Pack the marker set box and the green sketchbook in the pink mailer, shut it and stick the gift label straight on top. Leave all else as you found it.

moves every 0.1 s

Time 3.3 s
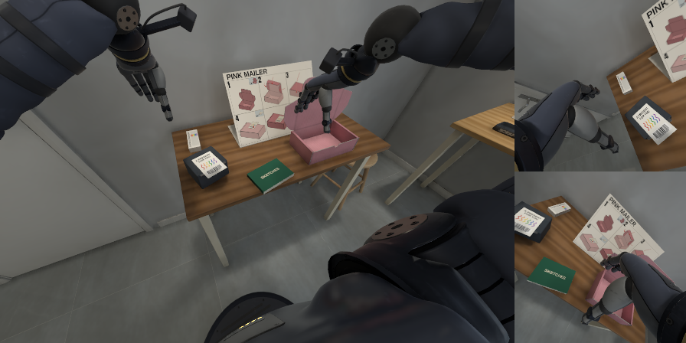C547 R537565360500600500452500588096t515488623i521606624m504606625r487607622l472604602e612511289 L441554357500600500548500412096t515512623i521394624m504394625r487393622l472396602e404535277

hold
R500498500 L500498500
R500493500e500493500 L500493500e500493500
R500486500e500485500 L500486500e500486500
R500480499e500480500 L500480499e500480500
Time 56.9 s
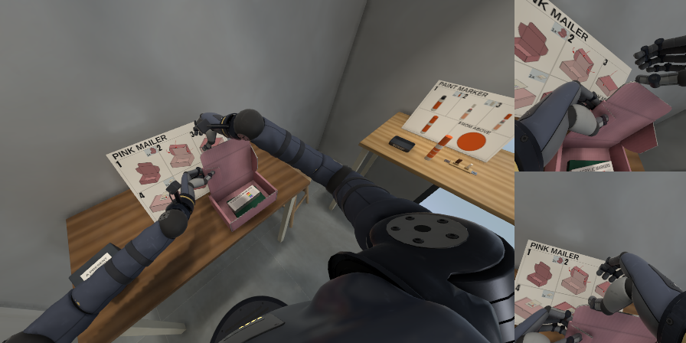C547 R454589367447584512455460580044t516518624i521577625m504577626r488577622l473579610e560599332 L457617358566523572574499433001t517462623i520446624m505445624r488441620l473439609e398612242

R502509499 L498512503497500499500e506507497
R504508497t498496501 Lt498478491l500501500
R505507496t497494501 L499511503
R505506496t497492501
R504506496t496489501 Lt500475489i500514495m499508497l499501500
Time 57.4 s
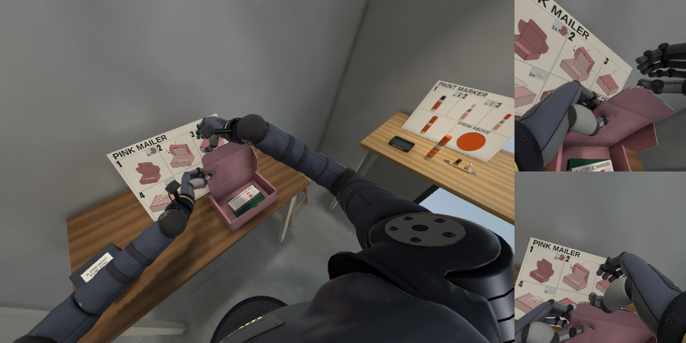C547 R456590365447584512455460580038t517524624i521577625m504577626r488577622l473579610e563600331 L457617358566523571573497432001t518462623i520446624m505446624r488441620l473440609e399614242

R504507497t496488501
R504507497t496487501
R504508497t496486501
R504508497t496487501 Li497514493l500501500
R504508498t496488500
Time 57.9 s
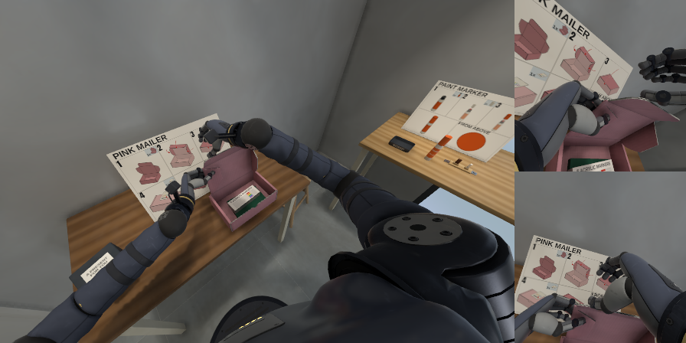C547 R459591362447584512455460580044t515518625i521577625m504577626r488577622l473579610e566601330 L457617358566523571573497432001t520462623i523446625m503445625r488441620l472441609e399614242

R504507498
R504507497t497493499
R504507497 Ll500502500
R506508497t497494500 L499510503499499501500
R507509496t497494500 L500510502
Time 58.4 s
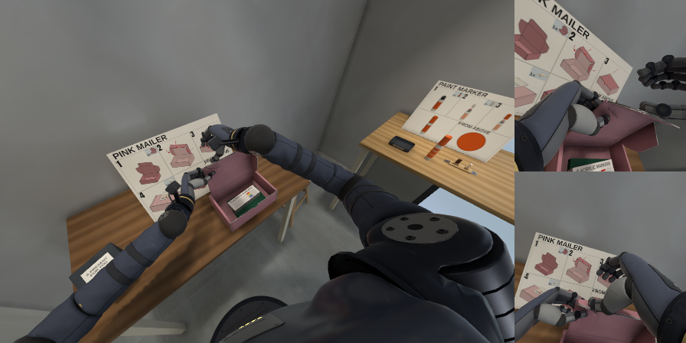C547 R461593359447584512455460580046t515515624i521577625m504577626r488577622l473579610e569602328 L457617358566523571573498432001t520462623i523447625m503446625r488441620l472442609e399614241

R508510496t497494500 L501509502499499501500
R508511496e512500495 L501509501500499502500t497475488m501509495l501502499
R508512496 L502509500500499502500
R508513497t497494500 L502509500500499502500
R507514497t496495500 L503508499501499502500
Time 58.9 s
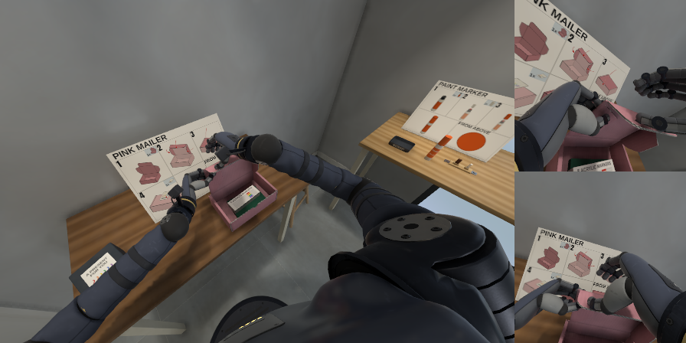C547 R465598355447584512455460580046t516516625i521577625m504577626r488577622l473579610e574603325 L458617356565523572574502432001t520462623i523447625m503445625r488441620l472442609e401616240

R507514498 L504508498501499502500
R507514498t495495500 L504508497501500503500
R507513498 L505507496502500503500
R506513499t494497499 L505507496502499503500
R506513500t494499499 L506506495502499503500
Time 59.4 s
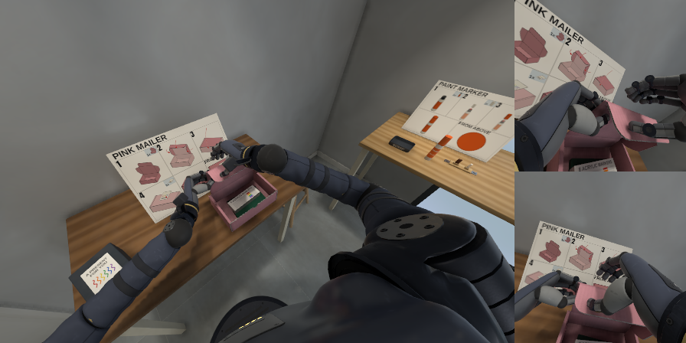C547 R468603353447584511455461580049t516513625i521577625m504577626r488577622l473579610e579605321 L460618354565522573573510433001t519462623i523446625m503445625r488441620l472441609e403619236

R505512501 L506506495503499503500
R504510501t495501500 L506505495503499503500t498477489i497515493m502511494l502503499e505506494
R503507501t496503500 L505505497e502502497
Rt497504500 Le501501499
Rt497505500
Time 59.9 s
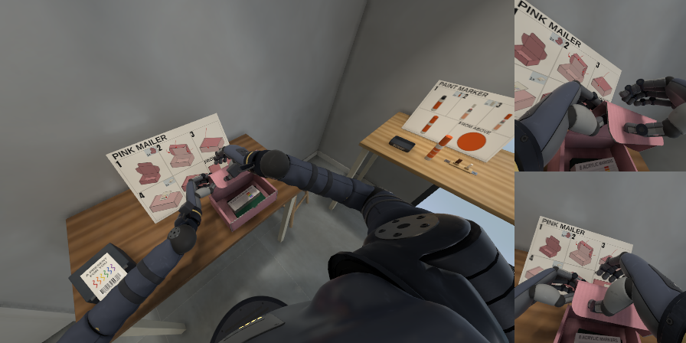C547 R470607352447584511455461580050t514512624i521577625m504577626r488577622l473579610e582605318 L462618351563521575573517434001t519462623i521446625m505444625r488441620l472440609e405621234

Rt497506500
Rt498506500 Lt498482493i499511495m500508496l501502499
R500502502t498507500 L502504499t499494498i500504499m500503499l501501500
R501503502t499507499 L503505498t500501500i500499500m500499500r500499500l500499500
L505506495t500502500i500498500m500498500r500498500l500498500
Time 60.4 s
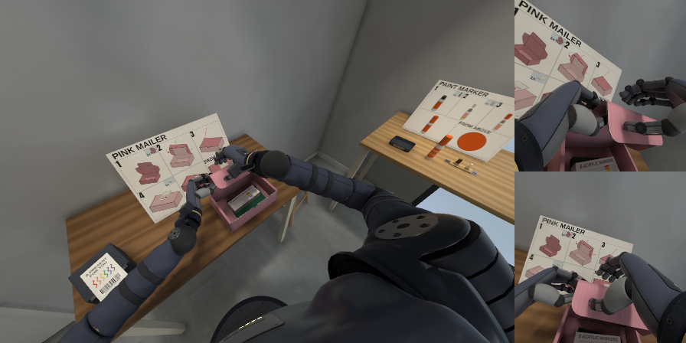C547 R470607352447584511455461580046t514516624i521577625m504577626r488577622l473579610e582605318 L462618350562521575573517434005t519463623i521443625m505442626r488439620l472437610e405621233

R501503502t499506499 L506506492t500504500i500498499m500498499r500497500l500498500
L505506489t500504500i500498499m500498499r500496500l499498500
R500502502500500500500t500505500 L503506485t498514501i500487500m500489499r500492500l499492499
R499502502498499498500 L497505482t497525501i500477499m499481498r500479500l500484499
R498502502496498495500 L488503480t496535500i499470498m499477497r500472498l499476499
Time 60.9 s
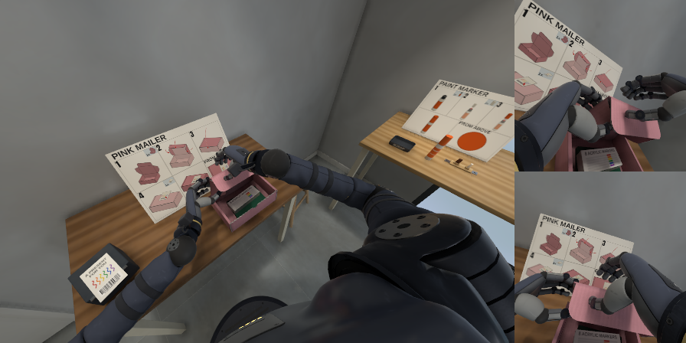C547 R470608351448585509454463581044t515518624i521577625m504577626r488577622l473579610e582605318 L463620344563522575573517434037t517478624i521427625m505426626r488423622l472425609e405623227

R496503502494497491500 L479501478t498521500m498478497r500474497l501485500e482493476
R496505502491496488500 L476501480499501500500t499506500i500493500r500491500l501496499e478489478
R496506502490495488500t499498500 L483504493496503504500t500497500i500502501m500498501r500505501l501499500e478484494
R497507502490495487500t499496500 L492508507493506507500m500505502r500510502e477479514
R497507503489495487500t499495500 L496510514490507510500i500502501
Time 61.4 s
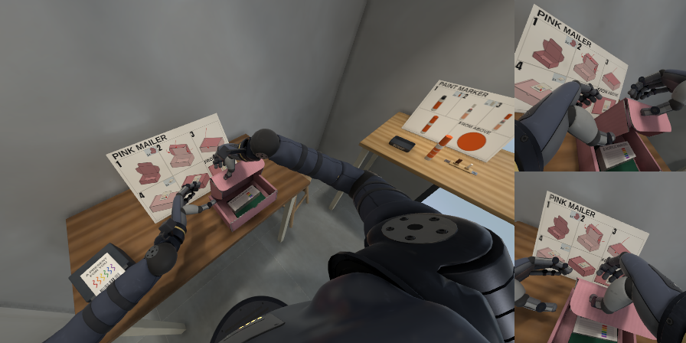C547 R470609352468594490442489580041t515521624i521577625m504577626r488577622l473579610e575599327 L454623339565532569568516429071t515496624i521410625m504409625r488409622l473409608e394616223

R496506503489495487500t499495501 L496512515488508512500
R496505502490495487500t499496501 L496512514488508512500
R496506501490495487500 L496512512488508512500
R497506501490495487500t499499500 L497514511488509512500
R497505501490494487500 L498515510488509512500
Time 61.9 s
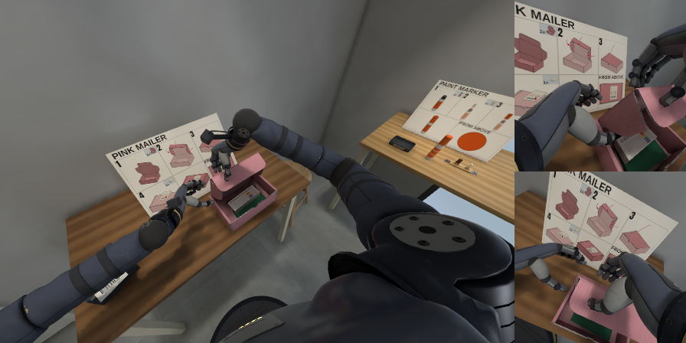C547 R469612352494595469436520574047t515515625i521577625m504577626r488577622l473579610e562594335 L453631345564559549552513416070t515496624i521411626m504411625r488410622l473409608e384599238

R497505501490495488500t499501500 L499515508488508512500e493463531
R497506501491496489500 L499516507488508513500
R498505501493496491500t499503500 L500517506488508513500
R499504500496497494500 L501517506488508512500
R502504497501500499500t499505499 L501516504490507510500
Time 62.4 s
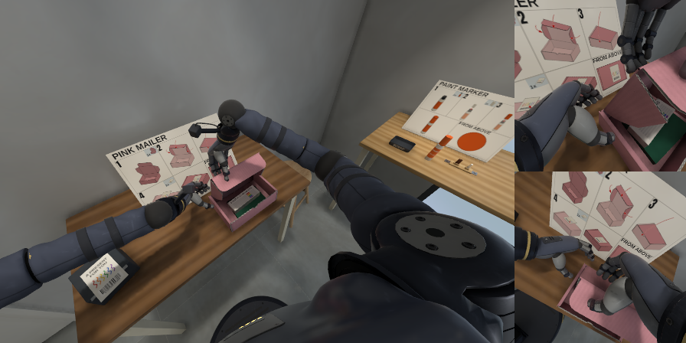C547 R468614351511589457436540565048t515513625i521577625m504577626r488577622l473579610e552590338 L452642347553581524537503407070t515496624i521411626m504411625r488410622l473409608e384581255

R506505494505501504500 L502517502493505507500
R509507491509502507500t499506499 L503518497496503504500
R510509489511503509500t499506500 L504516495498501502500e504505503
R511511488511503509500t499506500 L504510496e503504502
R511513489511503509500t499506500 L502504498
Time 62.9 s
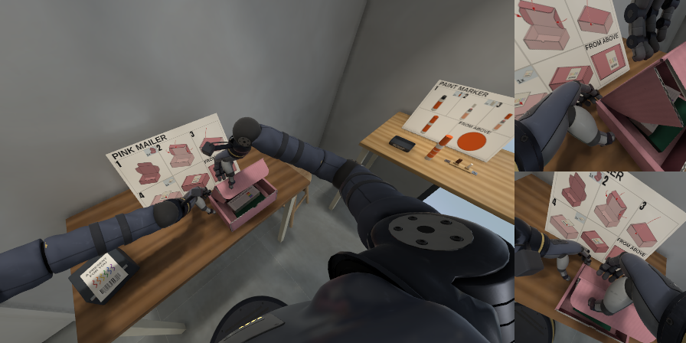C547 R473617346497596472435519573047t515515624i521577625m504577626r488577622l473579610e564595334 L454649346550585518534500406070t515496624i521411626m504411625r488410622l473409608e386579260

R510514490511503510500t499506500 L501501499
R509516490511503510500t499507500
R509518491512503509500e530508481 L501500500
R508519492511503509500 L501500499
R506517493510503508500
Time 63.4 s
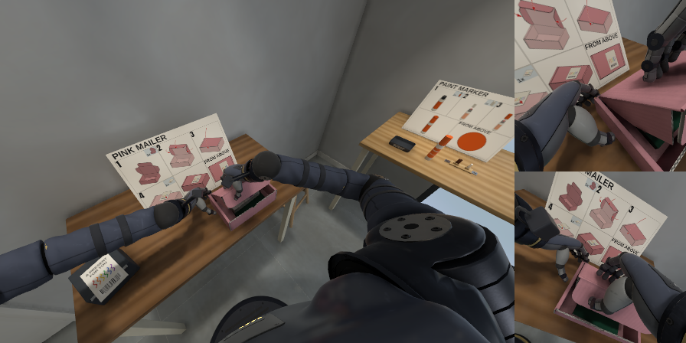C547 R477626342479598493438493578045t515517625i521577625m504577626r488577622l473579610e580600324 L454649345550585518534500406071t515496624i521409625m504411625r488410622l473409608e386580259

R505515495509503507500 L501501499
R504514496508502507500 Li500503500
R504513497508502506500t500506499
R503513498508502506500 Li501505500
R503513498507502506500
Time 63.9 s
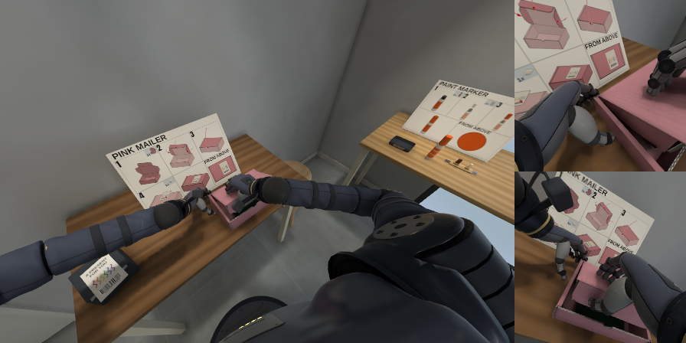C547 R479632340469595507443475578046t514516624i521577625m504577626r488577622l473579610e588604315 L454649345550585518534500406071t515496624i521408625m504411625r488410622l473409608e386580259

R503513497507502507500 Li501506500
R503514497508502507500
R504515497508502506500 Li500506500
R504514496507502505500t501508500
R503509498504502503500 Li500507501
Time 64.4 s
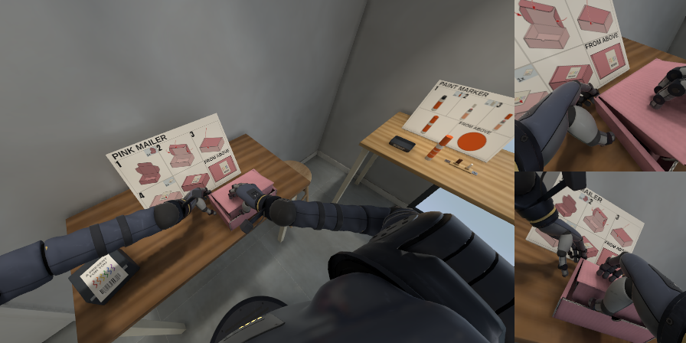C547 R481638338459589520449459576048t514515625i521577625m504580626r488579622l473579610e594609304 L454649345550585518534500406071t515496624i521409625m504411625r488410622l473409608e386580259

R501504500t501509499m499497499 Li500507501
Rt502509499m499496499r500498500
Rm499495499 Li500508501
Rt502506499i500503500m500498499r500501500l500504500 L500498500t500495500i500504500m500504500r500504500l500505501
R501502501497500499500t502505499m500499499 L495487502t500494500i500501500m500505500l500506501
R501502500495499497500r500502500 L489475501501500501500t500494500m500505500r500504500l500506500
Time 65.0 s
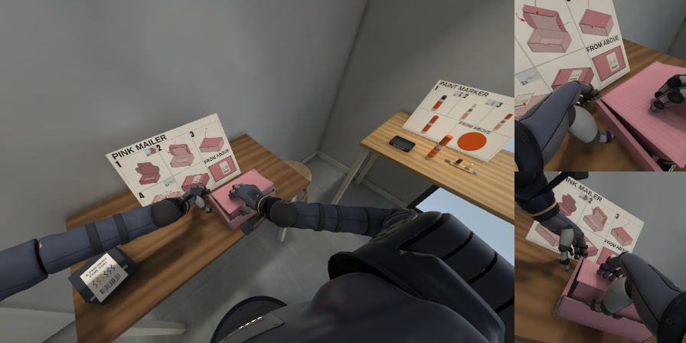C547 R481639337460590519448461576051t515514624i521580625m504581625r488581622l473583610e594609303 L453645346550585518534501406063t515491624i521411625m504415625r488414622l473415609e386578259

R501502499494499495500 L484473489504498505500t500495500i500499500m500505500r500505500l500504500
R501503499493499494500t502506500 L482478473506496509500t500499500i500501500m501500500l500501500e481496474
R503505496494498495500m499496500r499499499 L482487462509494511500t500492500i500506500m500502500r500504500l499500500e481503468
R506508493495498496500t501504500m499495500 L482495457511493513500t500498500i500503500m500503500
R505512494495499496500t501502500m500495500r500499500e501495504 L482499456511493514500i500505500m500503500
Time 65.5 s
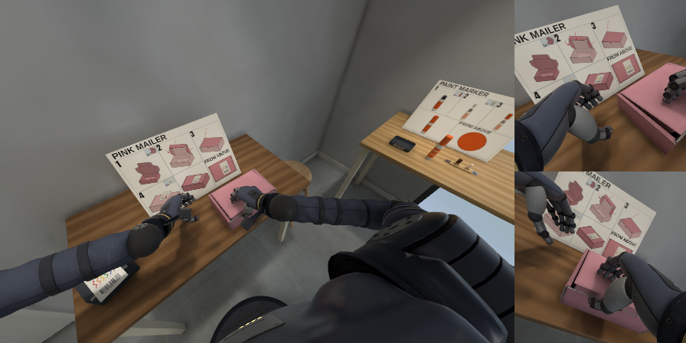C547 R483642335468594509443473578046t516519624i521580625m503580625r487581621l473583610e594606307 L442637329530589536541522411053t515485624i521414625m504419625r488419622l472417609e376577245

R502514497495499497500t499496500 L482500456511493514500i500505500
R501513499t499495500 L482501456511492514500i500505500
R501512498497500498500t499495500 L482502457511492514500e495515468
R500512499 L482502457510493514500e496512469
R500512499 L482501458510493514500e498512468
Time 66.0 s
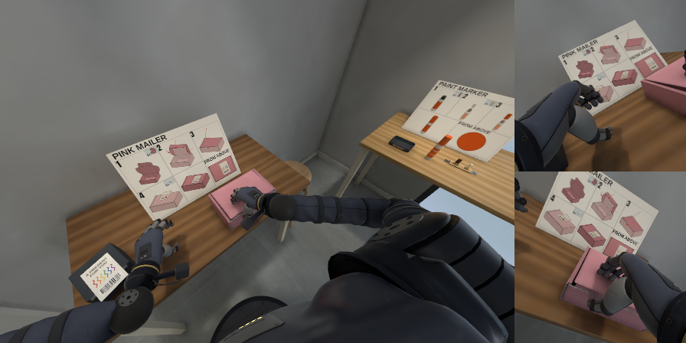C547 R483642335468595508442474577052t515514624i521580625m504581624r488581621l473583610e594605309 L431636306501583556542550425052t515486624i521419625m504420625r488419622l472417609e373585227

Rm500495502 L482501457511492514500e500512469
L482502457511492514500e501511470
L482503458511493514500e502509472
Rm500495502r500499501 L481503458511493514500e504510468
L481503458511492514500e506511463
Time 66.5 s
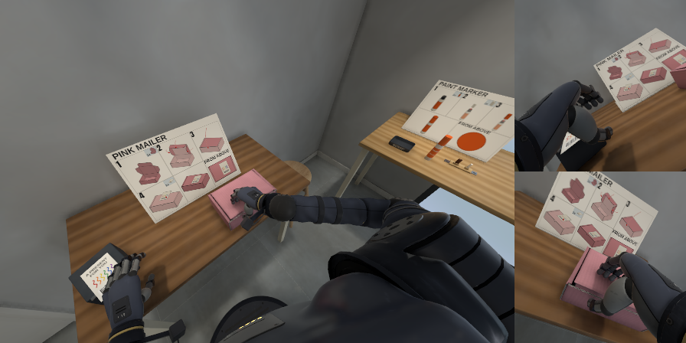C547 R483642335468594509442474577052t515513624i521580625m504581624r488581622l473583610e594605308 L420636282472566570536574444052t515486624i521420625m504420625r488419622l472417609e373590210

L481503459511492514500e508510461
Rm500495502 L480506465509494513500e508506464
L479511474507495510500e506504475
L481514490505497506500
Rm500494502 L484515504
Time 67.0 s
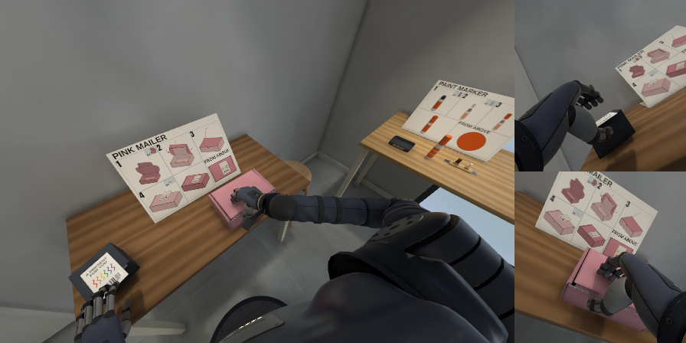C547 R483642336468594509443474577052t515513624i521580625m504581625r488581622l473583610e594605309 L409640269455549575526587458052t515486624i521420625m504420625r488419622l472417609e376593195

Rr499499500 L490510507
hold
hold
hold
hold
R502501499r500500499
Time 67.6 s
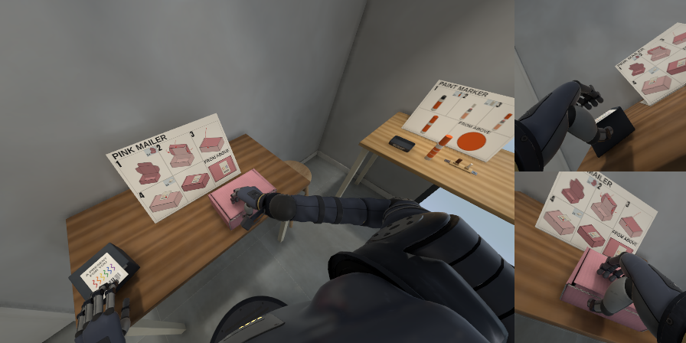C547 R483642336468594509443473577052t515513624i521580625m504580625r487580622l473583610e594605309 L408641270455549575526587458052t515486624i521420625m504420625r488419622l472417609e376594195

R507491500
R520489509m499493500
R534490517m500500499
R541496520499500500500m500504499
R539499520
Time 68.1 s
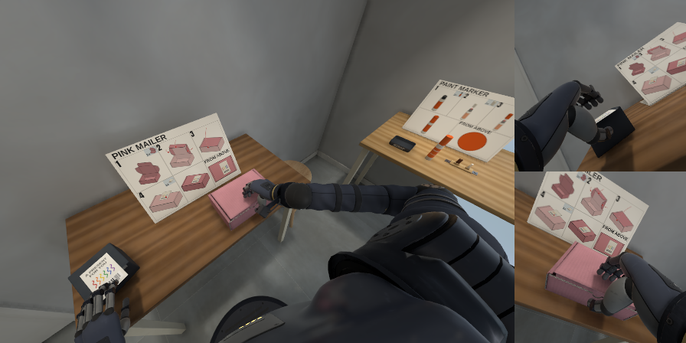C547 R494638339470595505442477578050t515513624i521580625m504576626r487580621l473583610e606590309 L408641270455550574526587458052t515486624i521420625m504420625r488419622l472417609e377593195

R530501517m500503499
R520501512
R510501505
R503500501
hold
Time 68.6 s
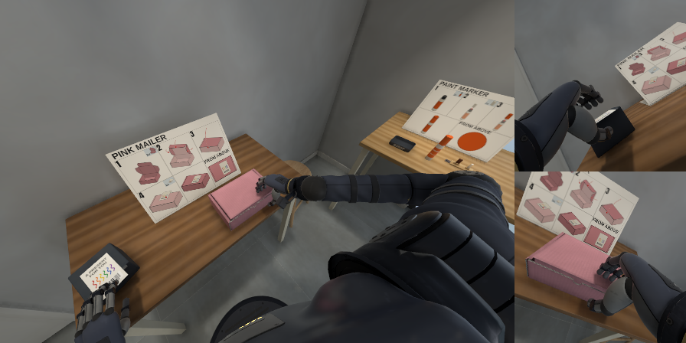C547 R506638346470595505442478578052t515513624i521580625m504580625r487580621l473583610e612578308 L408641270455550574526587458052t515486624i521420625m504420625r488419622l472417609e377593195

hold
R500507500
R500513500
R500513500
R500510500
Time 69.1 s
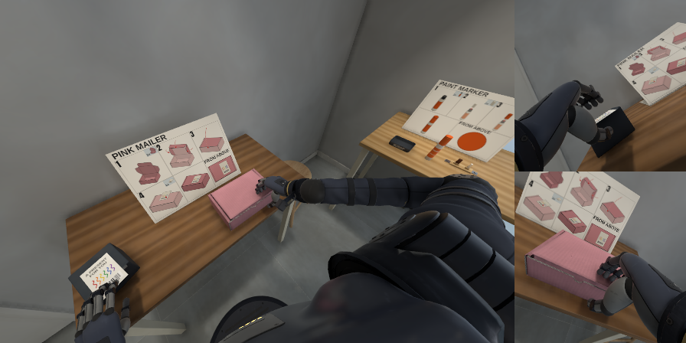C547 R506641346469595506442477578052t515513624i521580625m504580624r487580621l473583610e611581307 L408641270455550574526587458052t515486624i521420625m504420625r488419622l472417609e377593195

R501512500r501500501
R501514500
R501514499m500501502
R501514499r500501501
Rm499500503
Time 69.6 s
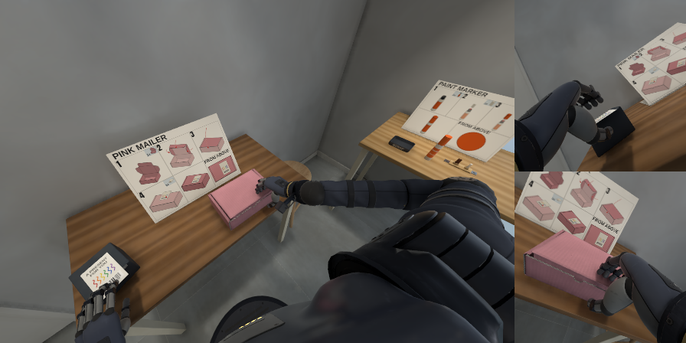C547 R506642347469595509442474577052t515513624i521580625m505580624r488581621l473583610e611582307 L408641270455549575526587458052t515486624i521420625m504420625r488419622l472417609e376594196

hold
Rm499500503
Rm499500503r500500501
R501512500 L500500502
R504501503492499500500m499500503 L504496500
R508490508488498501500 L509491498
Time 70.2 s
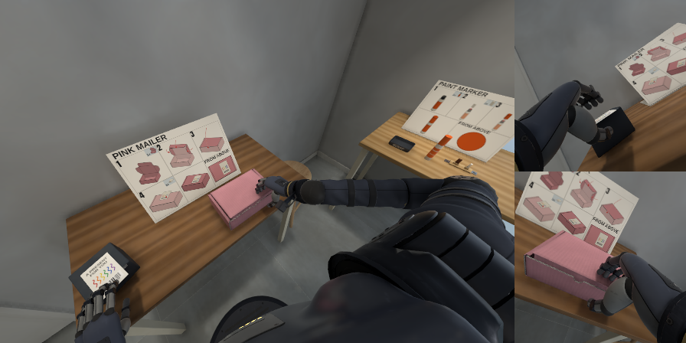C547 R506641347468595508442474578052t515513624i521580625m504581625r487581622l473583610e612580308 L408641270455549575526587458052t515486624i521420625m504420625r488419622l472417609e377594195

R511488515486497503500 L514492503500501497500
R511489517486496505500r500500499 L517495509500503495500
R511493517487496505500m500500498 L517499513500504494500
R509497516488497504500 L514502517500504494500
R508500516489497504500 L512505520500504493500
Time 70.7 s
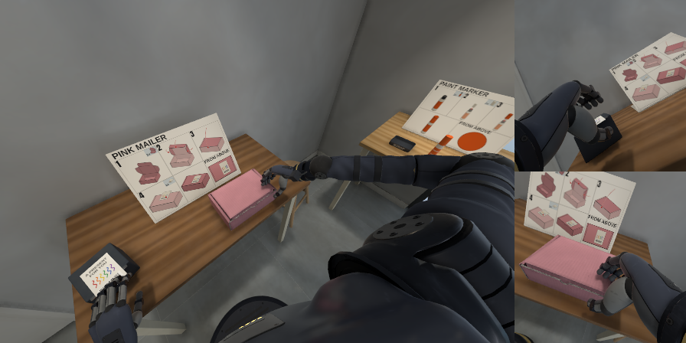C547 R512636354462591481438491578052t515513624i521580625m504580626r487581621l473583610e613568311 L417639275463553576531584456052t515486624i521420625m504420625r488419622l472417609e378597198

R508501516489497505500 L513506522500504493500e503508516
R509501518488497505500 L515506524501505492500e503508519
R510500520486496506500 L517507527501506490500
R510500522485495507500 L518508530500506489500
R511501523485495508500 L520508531500506489500
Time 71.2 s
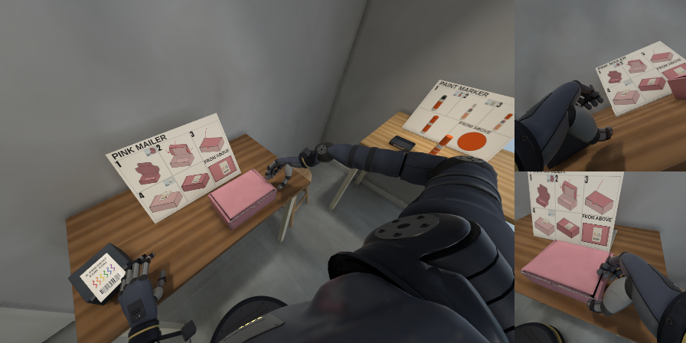C547 R517636364456579457433503574052t515513624i521580625m504581625r487581621l473583610e609574314 L426643289480557580541579453052t515486624i521420625m504420625r488419622l472417609e380602207

R511503524486496509500 L520508531500506490500
R509505523490497511500 L519508531500506489500e506507523
R504507516500500512500 L519508531500506489500e507506524
R499510510509503512500 L519508531501507489500e508507522
R497511506512505511500 L519508530501507489500e509507521
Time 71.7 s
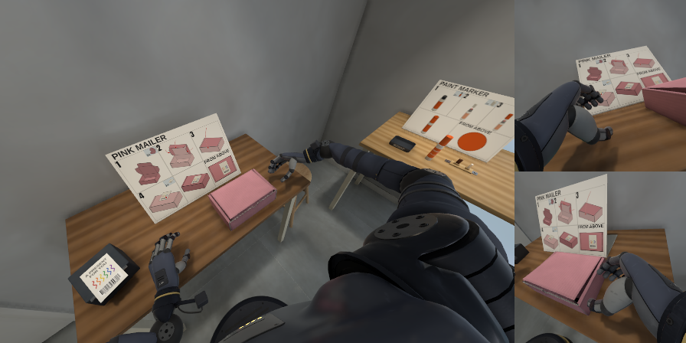C547 R520639374442565450431494572052t515513624i521580625m504581625r487581621l473583610e602587315 L438647306502558581550570449052t515486624i521420625m504420625r488419622l472417609e385607219

R496511504513505511500 L519508530500506489500e510506522
R496511505513506511500e496526484 L519508531500506489500e511506522
R496512505513506512500e491533481 L519509532500506490500e511506522
R496512505513505511500e486536480 L519509531500506490500e512506521
R496512505512505511500e481537481 L519508529500506490500e512505520
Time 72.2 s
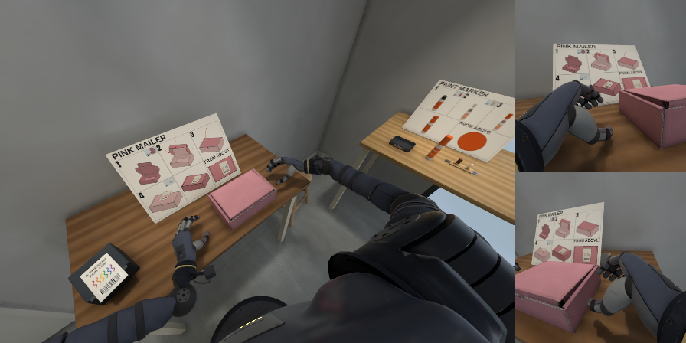C547 R517645378425560472443462573052t515513624i521580625m504581625r487581621l473583610e598602307 L450652324523555580557559443052t515486624i521420625m504420625r488419622l472417609e391610231

R495514503511505510500e477535481 L517506524500505492500e512505518
R493516500510504508500e476531484 L516503520500503495500e512504515
R491517497506502505500 L514501514e511504512
R492516495 L510500509
R495509496 L505500504
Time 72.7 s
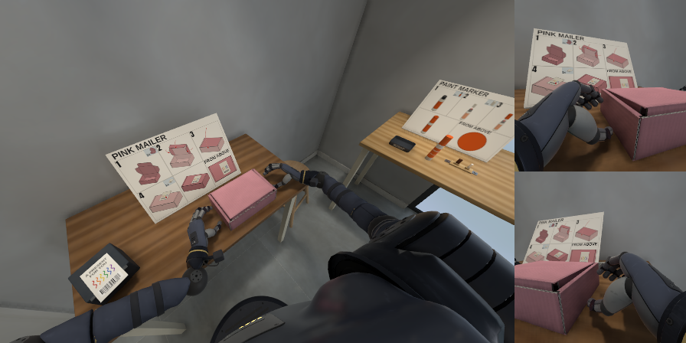C547 R513653378416553485453445569052t515513624i521580625m504581625r487581621l473583610e587616300 L458654334531553579559554440052t515486624i521420625m504420625r488419622l472417609e397612239

R498503498
hold
hold
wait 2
R500499500 L500499499
hold
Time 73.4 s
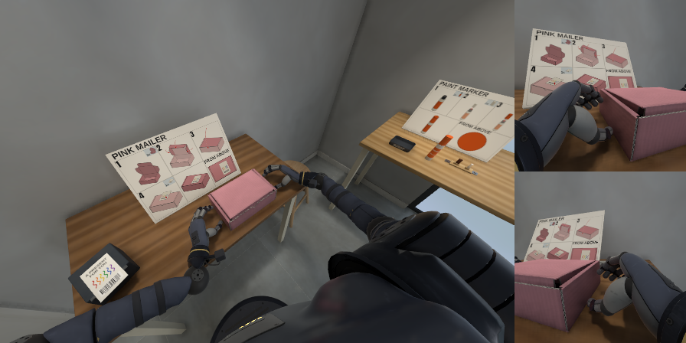C547 R513654377416553485453446569052t515513624i521580625m504581625r487581621l473583610e587616300 L458654334531553579559554440052t515486624i521420625m504420625r488419622l472417609e397613239

R500499500
hold
hold
R498500497 L502500501
R495500495 L505500503
R494500494500501500500 L506500504
